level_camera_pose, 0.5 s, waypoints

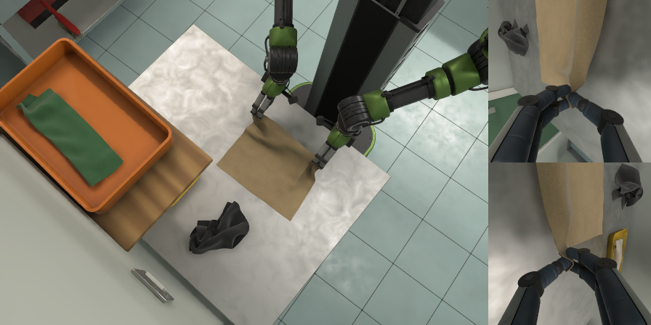R 40 1252 532, -42 76 -49, -48 -65 -59, 0, tips 0 -4 145, 12 3 147, -12 3 147. L 224 1249 371, -42 76 -49, 51 64 57, 0, tips 0 6 145, 12 -7 147, -12 -4 146. Base. Camera 2141, 0 96 28, 100 0 0
R510813383458576451452435441000t500500500i500500500m500500500 L556812343458576451551564557000t500500500i500500500m500500500 B500500500

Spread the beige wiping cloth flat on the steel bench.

R513817386458577451450436442000t500525485i500480489m500480489 L561817347458576451550565558000t500476486i500521489m500519490
